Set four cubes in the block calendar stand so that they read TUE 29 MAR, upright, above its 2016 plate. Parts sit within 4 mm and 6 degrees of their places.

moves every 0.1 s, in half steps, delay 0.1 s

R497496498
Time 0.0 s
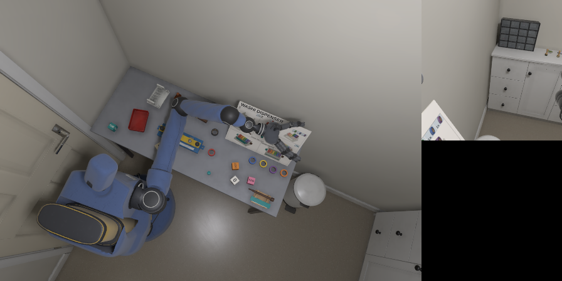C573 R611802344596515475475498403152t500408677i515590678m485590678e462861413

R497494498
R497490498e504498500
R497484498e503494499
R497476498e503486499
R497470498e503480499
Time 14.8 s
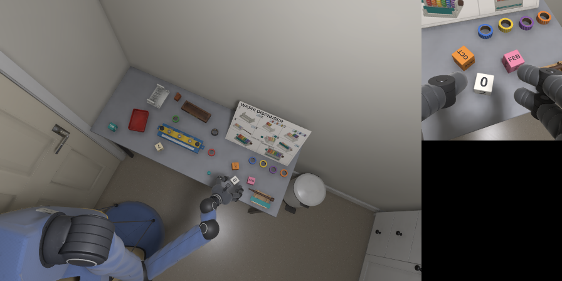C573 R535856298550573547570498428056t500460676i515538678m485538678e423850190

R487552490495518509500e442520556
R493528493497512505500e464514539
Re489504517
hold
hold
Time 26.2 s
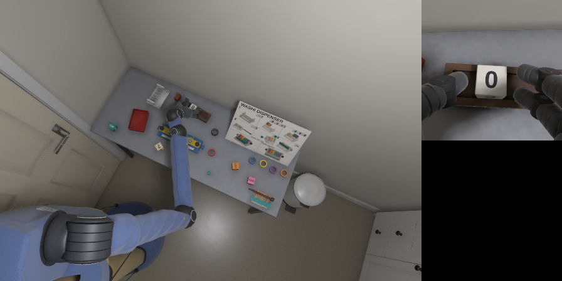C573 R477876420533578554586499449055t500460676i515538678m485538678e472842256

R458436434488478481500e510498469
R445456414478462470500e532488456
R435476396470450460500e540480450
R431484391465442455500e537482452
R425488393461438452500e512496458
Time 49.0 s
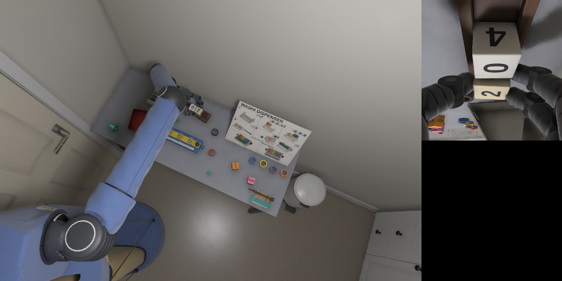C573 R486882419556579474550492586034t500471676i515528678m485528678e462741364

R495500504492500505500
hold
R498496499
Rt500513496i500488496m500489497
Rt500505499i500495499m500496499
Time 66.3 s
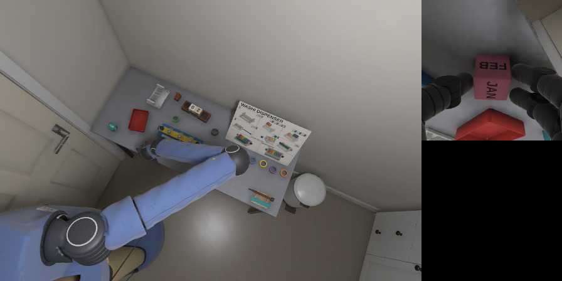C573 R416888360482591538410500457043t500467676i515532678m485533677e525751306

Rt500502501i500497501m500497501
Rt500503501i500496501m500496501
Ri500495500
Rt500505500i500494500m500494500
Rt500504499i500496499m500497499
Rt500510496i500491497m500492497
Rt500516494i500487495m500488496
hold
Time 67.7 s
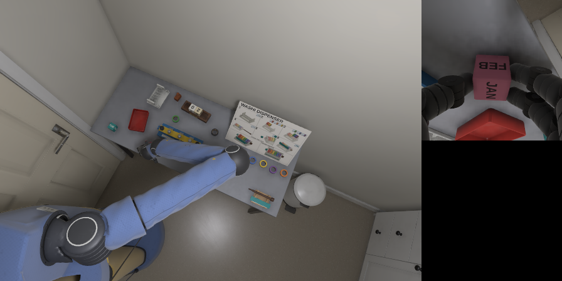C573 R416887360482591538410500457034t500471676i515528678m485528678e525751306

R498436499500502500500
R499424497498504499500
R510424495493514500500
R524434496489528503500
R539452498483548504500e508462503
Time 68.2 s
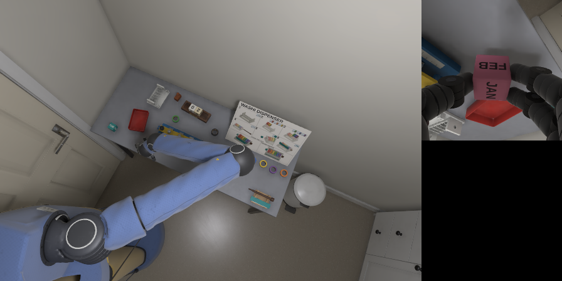C573 R418870360484591537407498464034t500471676i515528678m485528678e528742305

R552468499480562506500
R561476507479572503500
R567478513478576501500
R570480520481578500500
R576482529484580499500
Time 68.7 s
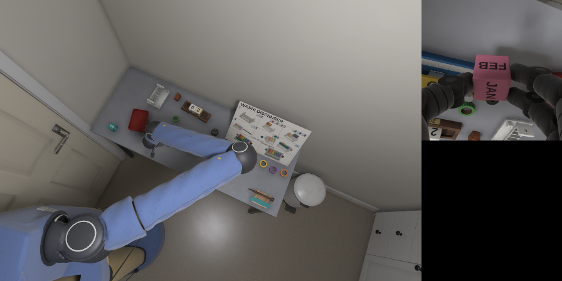C573 R434863361498596527403491524034t500471676i515528678m485528678e529734306

R581486536486582496500
R580490545488582493500
R583492556492584490500e479488538
R586496563496582488500e475492541
R591498570500582486500e470496545
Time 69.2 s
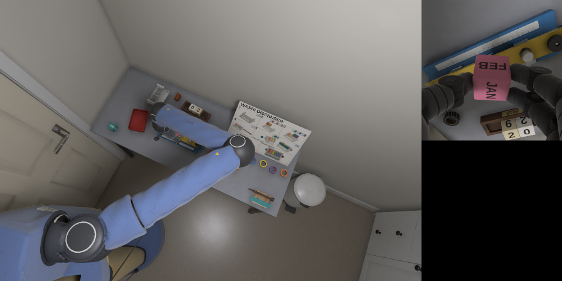C573 R456861373515598512445498584034t500471676i515528678m485528678e527731311

R594502577501582484500e459476562
R596504588504582482500e450468573
R596506595505580480500e442492575
R597512598509576477500e438506574
R593516597512570477500e426506581
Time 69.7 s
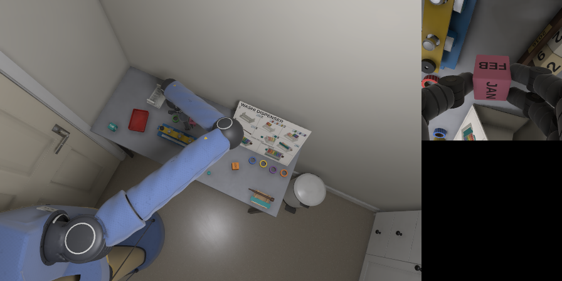C573 R482863395532595496516499599034t500471676i515528678m485528678e516726326

R578520583513558480500e429514573
R554528564511542483500
R531542533506522490500
R511546512504508493500
R503540502
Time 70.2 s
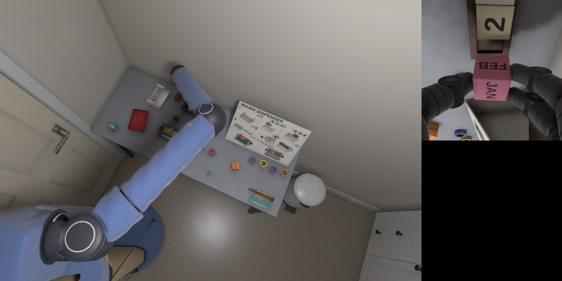C573 R498871412541591487552488585034t500471676i515528678m485528678e501731341

R498530499
R497516498
hold
hold
hold
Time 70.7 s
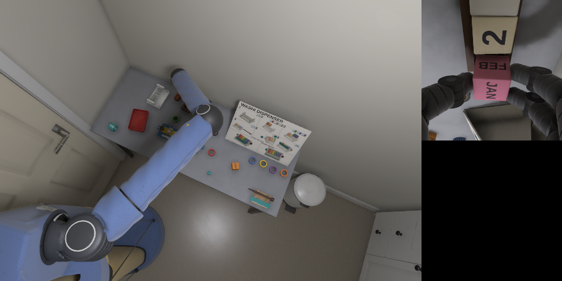C573 R498877412542590488552487585034t500471676i515528678m485528678e499736342

hold
hold
R499494497
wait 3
R497498498
R493500500
R490502501
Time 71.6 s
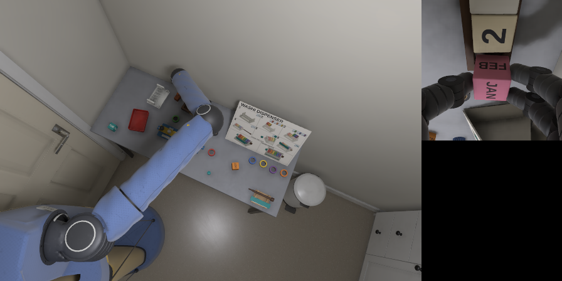C573 R499877412542590489552487585034t500471676i515528678m485528678e499736342

R490502501
R490504501
R489504503
R490504501
R493504500
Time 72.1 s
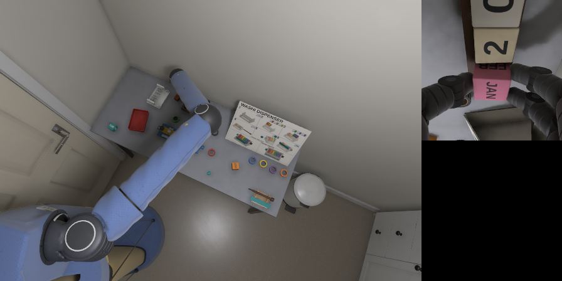C573 R496879413542590488552487585034t500471676i515528678m485528678e497737343

R497506498e491508506
R498504496499500502500e490506508
R496500495
R497498498495500504500
R498500499490500505500
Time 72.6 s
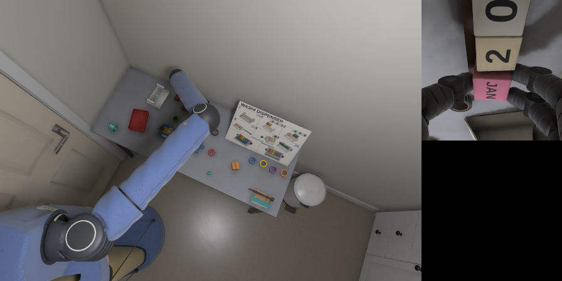C573 R496881413541590488552488585034t500471676i515528678m485528678e496738344

R501500503489500507500
R501502503488500509500
R502502501490500505500
R500500500
R498498499
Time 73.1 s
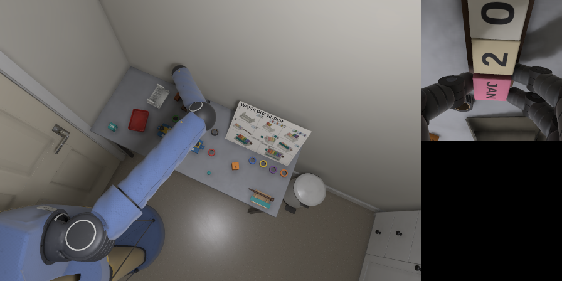C573 R496882414536591479552499585034t500471676i515528678m485528678e491740347

R498498499t500515495i500488497m500488497
Rt500507498i500495499m500495499
Rt500499500i500501500m500501500
Rt500498500i500502500m500502500
R497496498t500497500i500503500m500503500
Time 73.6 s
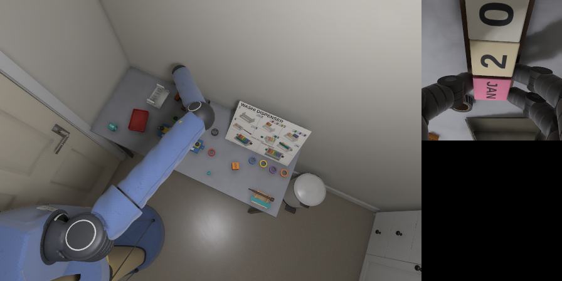C573 R496883414536591479552500585037t500469676i515529678m485529678e491741348

Rt500497500i500504500m500504500
Rt500495500i500505500m500504500
hold
Rm500502500
hold
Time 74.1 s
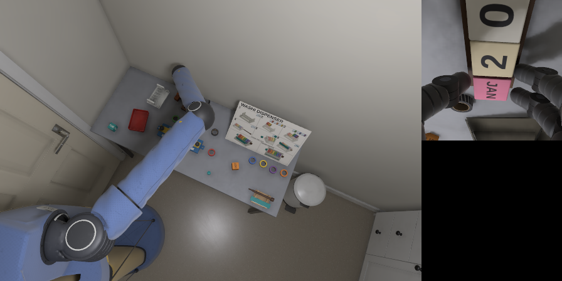C573 R496883414536591479552499585049t500463676i515535678m485534678e491741348

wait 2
R494476501t500497500i500504500m500504500
R489454503
R483428504t500497500
R479418503499498502500e506458501
R466422502497488508500e509456501
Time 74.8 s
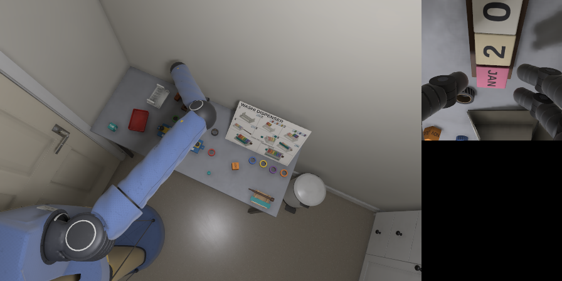C573 R494875415536591479552499585055t500461676i515538678m485538678e493736347

R450440497494476513500e510466495
R432466488492460521500e511476493
R414488482492446528500
R403502478493436531500
R398504475493430534500
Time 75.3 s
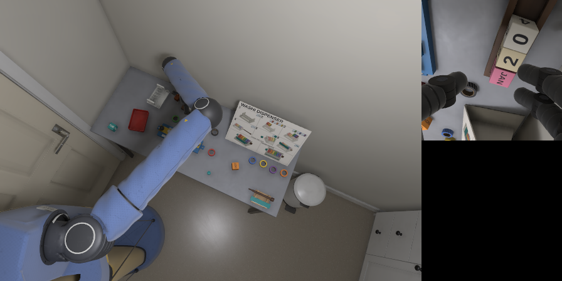C573 R480863414528595484525509596056t500460676i515539678m485538678e498726344

R395502475498428534500e524496480
R396504474502428532500e520494482
R394504474505426529500
R394500477508426529500
R396506474509426527500
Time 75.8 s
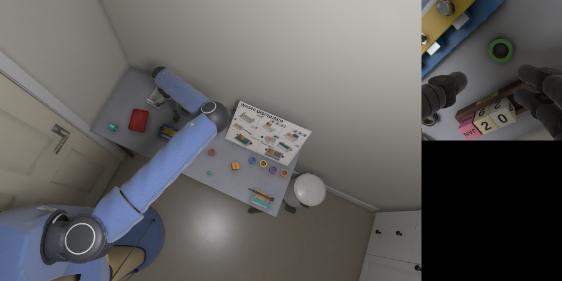C573 R452864408508600495457508590056t500460676i515539678m485538678e504723339

R395504475513426525500e512506489
R394506474516426524500e507506493
R394504474520426522500e507510493
R395504475523428519500e507512493
R396506474526428519500e508522491
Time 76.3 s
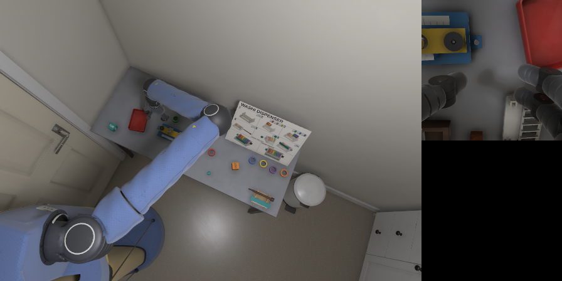C573 R424866402488599506410486542056t500460676i515539678m485538678e505724337

R395504475529428518500e503522495
R396506474533428516500e498522499
R395506475537430513500e497524501
R395506475539432513500e493528503
R394506474541434509500e488530509
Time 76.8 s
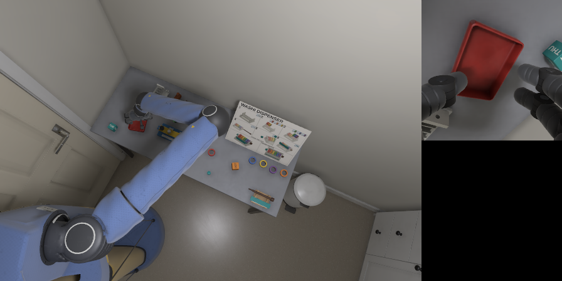C573 R396868396468593517408473472056t500460676i515539678m485538678e504728338

R395506475544434509500e482538510
R402512477543440506500e482542510
R411516480542446505500e482542510
R431518483535460505500e484540507
R452520487526474504500e494550494
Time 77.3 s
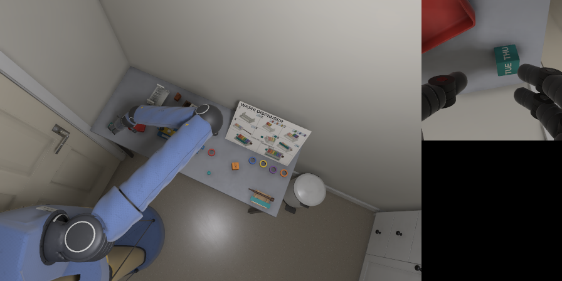C573 R370871391451583527441491420056t500460676i515539678m485538678e498736343

R475518491515486502500e505550484
R491514495e509542482
hold
hold
R496498500
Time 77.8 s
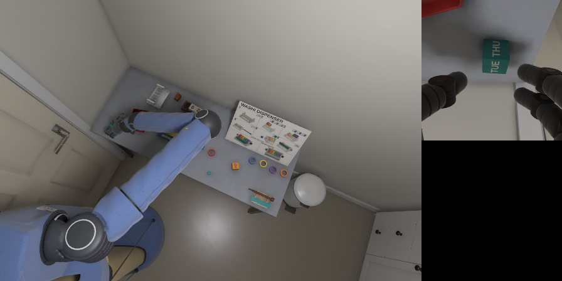C573 R363875389446579529452500412056t500460676i515539678m485538678e498746341

hold
hold
hold
R496514495
R491532495
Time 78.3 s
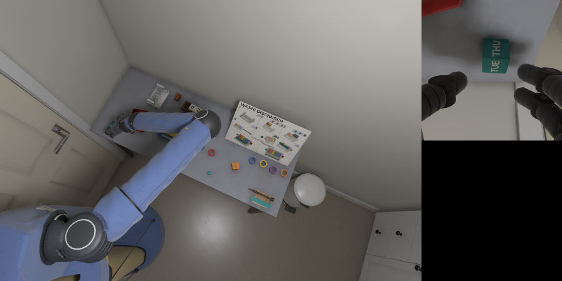C573 R363875389446579530452500412056t500460676i515539678m485538678e498746341

R485544498
R479546503i500499500m500499500
R480540506t500503499i500497499m500497499
R482530506t500503500i500496500m500496500e478522510
R489518503t500503500i500497500m500497500e486510508
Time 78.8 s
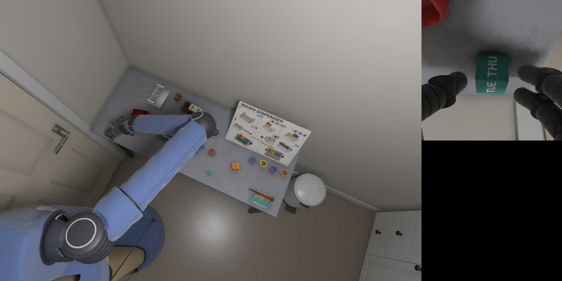C573 R359886390446579529452500412055t500460676i515538678m485538678e493754343

R491510499t500509499i500493499m500493499
Rt500502500i500498500m500498500
Rt500507499i500494499m500494499
Rt500502501i500497501m500497501
Rt500503501i500496501m500496501
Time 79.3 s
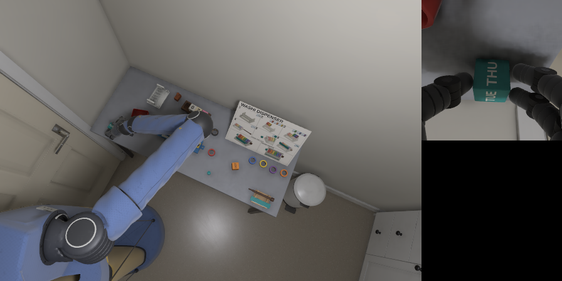C573 R358889391446579530452500412042t500467676i515532678m485532678e490756344

Rt500498501i500496501m500496501
Ri500494500m500501500
Rt500506498i500495498m500496498
Rt500515496i500492497m500491497
Rt500521494i500489496m500486496
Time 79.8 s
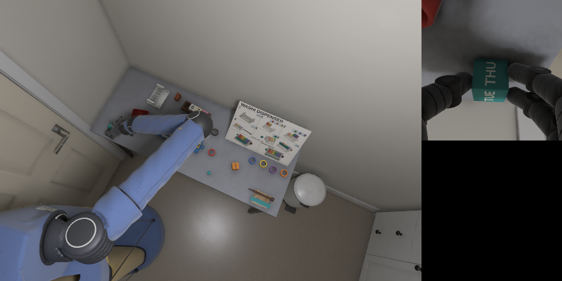C573 R358889391446579530452500412038t500468677i515527679m485529678e490756344

Rt500518494
Ri500487496
Rm500486496
hold
R498496499
R498488499
R499476497
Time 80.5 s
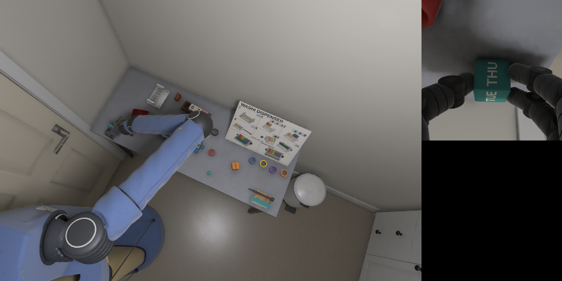C573 R358888391446579530452500412034t500471676i515528678m485528678e490756344

R499462497500502500500
R498454499499504502500
R497456501491512506500
R498466499482520510500e514488492
R500480500470534519500e517504484
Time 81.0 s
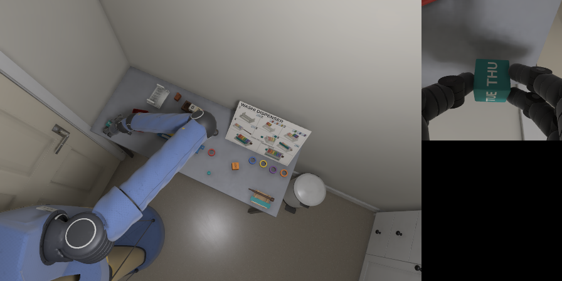C573 R358879390446579530446494416034t500471676i515528678m485528678e494752343

R499492502459546524500e519522477
R500500500453554527500e519530474
R500498500449556529500
R500498500444558529500
R500500500443558528500
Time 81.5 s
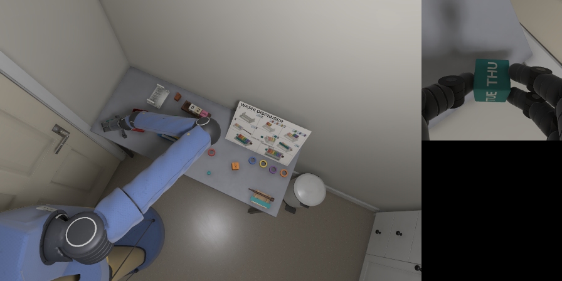C573 R358878391439576524423452459034t500471676i515528678m485528678e498756337

R499498502443558528500e513530475
R500498500442556525500
R499498502440554524500
R499500502439554523500
R500500500439554523500e508530476
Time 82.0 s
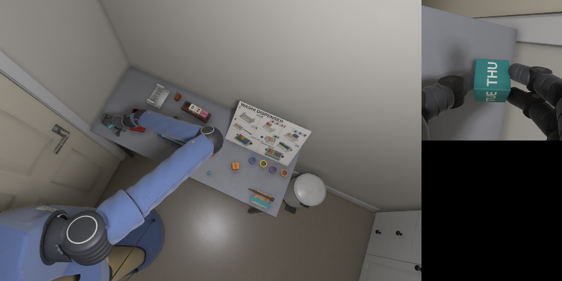C573 R358878391432572517435431532034t500471676i515528678m485528678e501765331

R500500500437552522500
R500498500435552521500
R500500500434552520500
R500500500435550518500e500528481
R497500501436546517500
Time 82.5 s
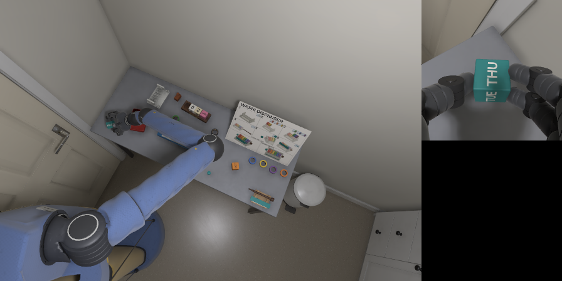C573 R359878392425566511478461589034t500471676i515528678m485528678e502773325

R499506502445538513500
R498518499456530510500
R500524500472520506500
R499528497486510503500
R498522499494504501500e492510502
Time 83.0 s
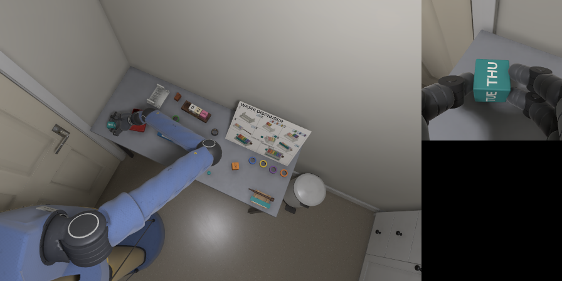C573 R359883392422562506507499600034t500471676i515528678m485528678e501781321

R498516496
R498506499
hold
hold
R497504498
R497512498501502498500
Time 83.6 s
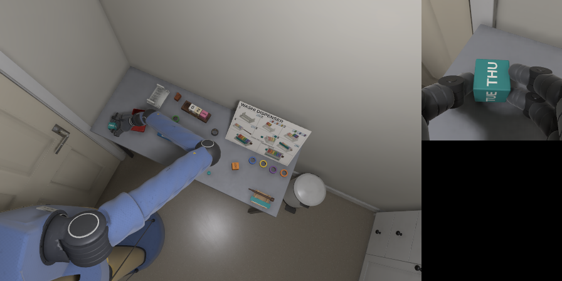C573 R359886392421561506508500600034t500471676i515528678m485528678e500782321

R497514498
R498508499
R498504499
R499502497t500513496i500490497m500489497
Rt500504499i500497499m500496499
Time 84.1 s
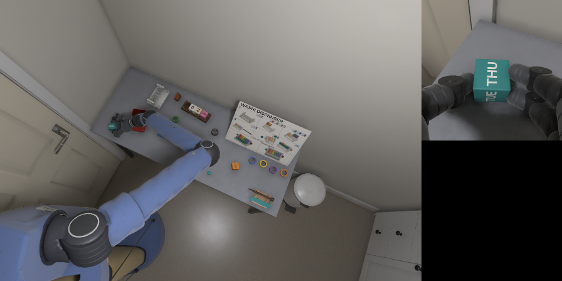C573 R358889392422562507509500600034t500471676i515528678m485528678e499784321

Rt500499500i500501500m500501500
Rt500498500i500502500m500502500
Rt500497500i500503500m500503500
Rt500496500i500504500m500504500
R498498499t500495500i500505500m500505500
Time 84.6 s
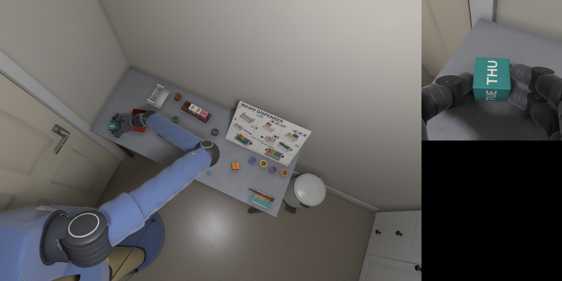C573 R359889392422562507509500600040t500468676i515530678m485531678e499784321

Rt500497500
Rm500502500
hold
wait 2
R508480498t500496500i500504500m500504500
R518458497
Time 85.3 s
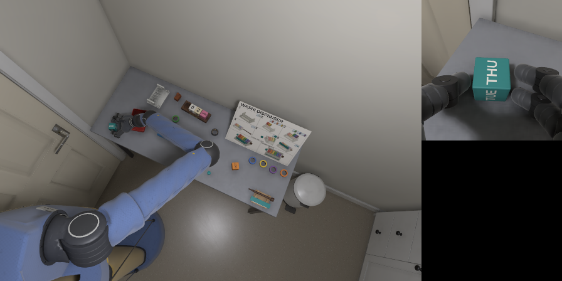C573 R359889392422562507509500600048t500464676i515535678m485535678e499784321

R528436496i500503500e536458492
R532428494504498498500
R527436491515494495500
R515452488527492491500
R498474485539488482500
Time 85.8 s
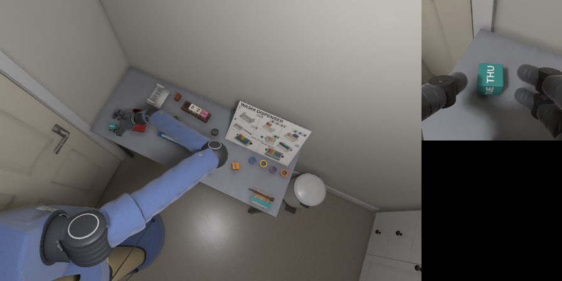C573 R366875391423563509508495600056t500460676i515538678m485539678e508775318

R486488484552484473500
R482496484558482468500e503490502
R483498482558480463500e500494504
R482498480557480460500e492502509
R480500478555478457500e487508513
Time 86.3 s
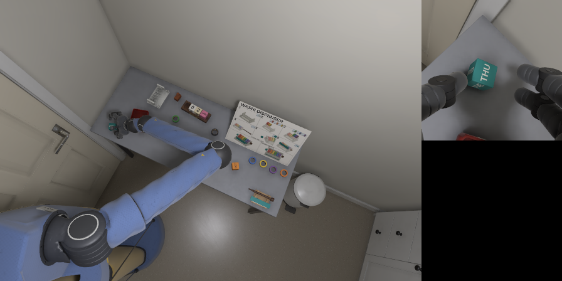C573 R364872388437572530486452587056t500460676i515538678m485539678e510771317

R480500478552478454500e478512520
R481498481549478451500
R481500481547478447500
R478500482542478444500e451520540
R478500482539480442500e440516552
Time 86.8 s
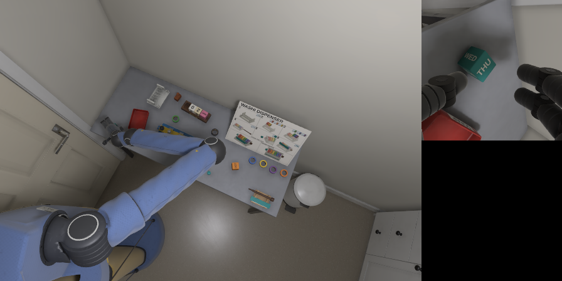C573 R360872384460574553445434551056t500460676i515538678m485539678e503775323

R478500482538480439500e427508565
R479502480533480436500e410490585
R479502480528480435500e388474600
R479506485525482438500e381480593
R481512486521486440500
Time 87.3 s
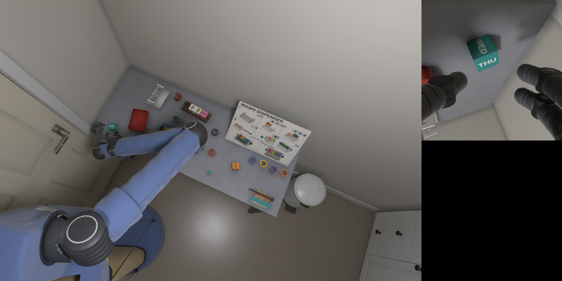C573 R357872380487569571409464518056t500460676i515538678m485539678e482773343

R485516486514490450500
R489516488510494464500
R494516491505498480500
R495512497
hold
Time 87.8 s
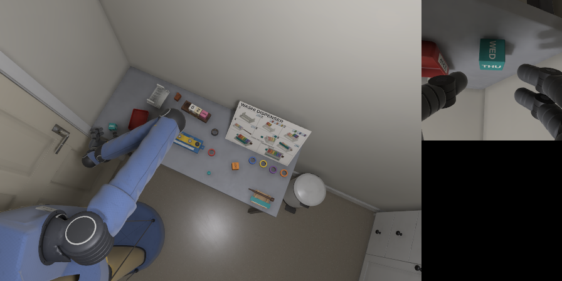C573 R354876378505561579400499507056t500460676i515538678m485539678e460774355

hold
hold
hold
R498498499
hold
R498500499
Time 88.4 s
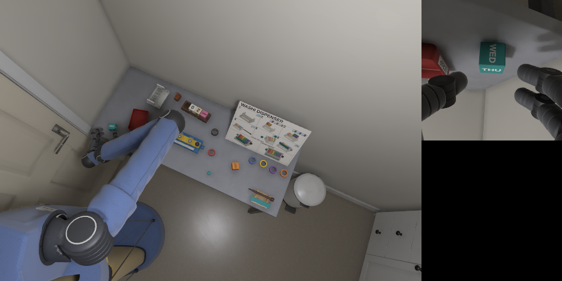C573 R354877378506562579400500507056t500460676i515538678m485539678e460775354

hold
hold
hold
R499510509
R499524521
R501534529500498500500
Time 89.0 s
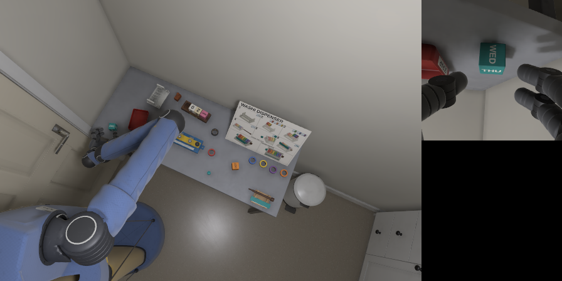C573 R354878379506562579400500507056t500460676i515538678m485539678e460776354

R502536532
R501532529t500503500i500497500m500498500
R499526521m500497500
R499516513m500498500
R499508506t500509499i500493499m500493499
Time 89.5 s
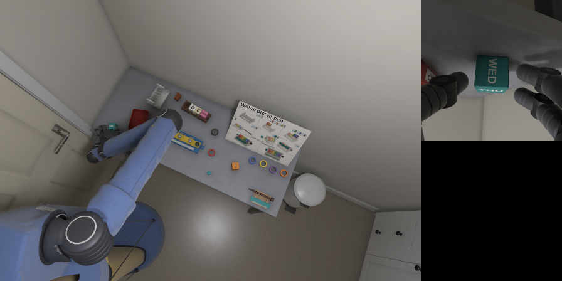C573 R355888387505561579400500507052t500462676i515537678m485538678e457776355

Rt500501500i500499500m500499500
Rt500507499i500494499m500494499
R498498499t500502501i500497501m500497501
Rt500504501i500496501m500491501
Rt500503501i500496501m500496501
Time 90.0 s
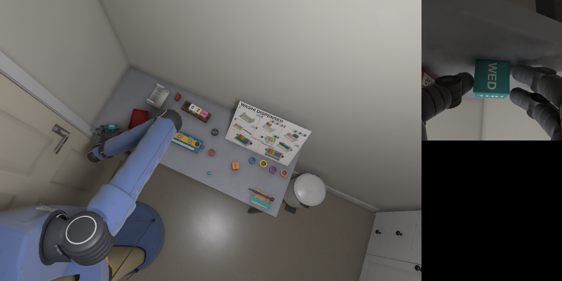C573 R355889388505562579400500507040t500469676i515531678m485532677e457776355

Rt500501500i500494500m500495500
Rt500504499i500497499m500497499
Rt500511496i500493497m500492497
Rt500518494i500489496m500488496
Ri500488496
Rt500518494i500487496m500487496
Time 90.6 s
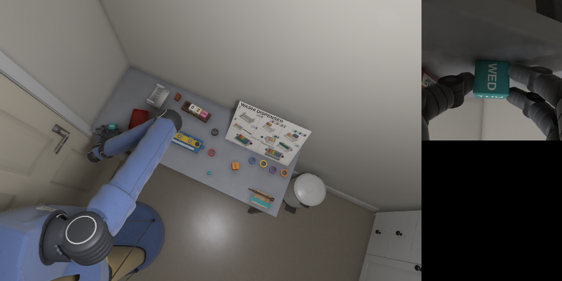C573 R355889388505562579400500507035t500471676i515528678m485528678e457776355

hold
hold
R498478499
R498456499
R502432501
R509422501500502504500
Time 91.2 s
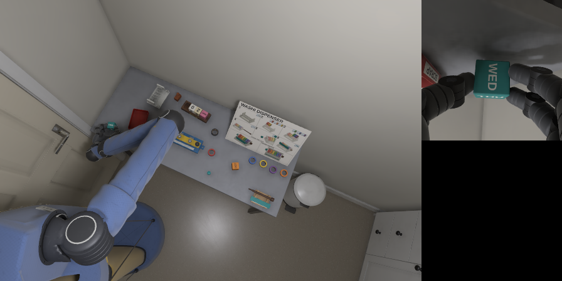C573 R355883388505562578400500507034t500471676i515528678m485528678e459776354

R525428509499506513500
R547448515497512524500
R571470525494518536500e606470446
R589484531492524547500e620470428
R594490535490526550500
